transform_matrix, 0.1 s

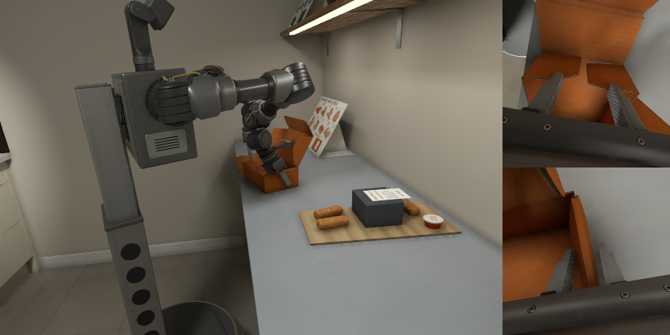R 494 -97 34, 47 -5 -88, -9 -100 1, 33. L 499 123 85, -1 -21 -98, 99 -15 3, 63. Base. Camera -137 -1092 490, 42 85 -31, 88 -46 -8
right matrix: 0.876 -0.087 0.474 0.494 -0.071 -0.996 -0.052 -0.097 0.477 0.012 -0.879 0.034; gripper: 0.033
left matrix: 0.154 0.988 -0.005 0.499 0.966 -0.152 -0.210 0.123 -0.208 0.027 -0.978 0.085; gripper: 0.063
base: 0.000 0.000 0.000

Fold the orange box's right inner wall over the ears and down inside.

right matrix: 0.870 -0.087 0.484 0.497 -0.069 -0.996 -0.056 -0.103 0.487 0.015 -0.873 0.018; gripper: 0.000
left matrix: 0.128 0.991 -0.036 0.499 0.946 -0.133 -0.296 0.134 -0.298 0.004 -0.955 0.081; gripper: 0.028
